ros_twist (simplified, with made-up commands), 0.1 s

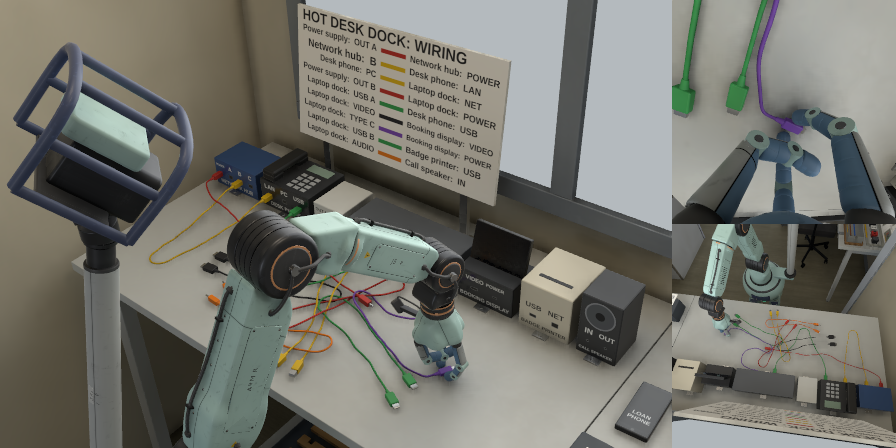R 446 -95 15, 3 -2 -100, 87 -49 4, 29, tips 0 28 102, 17 9 146, -17 9 146. Base. Camera -501 -759 1179, 59 56 -58, 65 -76 -7

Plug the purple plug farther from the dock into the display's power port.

twist: {linear: {x: 0.000, y: 0.000, z: 0.000}, angular: {x: 0.00, y: 0.00, z: 0.00}}
gripper: {position: 0.027}
thumb: {thumb_x: 0.000, thumb_y: 0.000, thumb_z: 0.000}
index: {index_x: -0.034, index_y: -0.020, index_z: 0.000}
middle: {middle_x: 0.026, middle_y: -0.010, middle_z: 0.000}
cmd_vel: {linear: {x: 0.000, y: 0.000}, angular: {z: 0.00}}
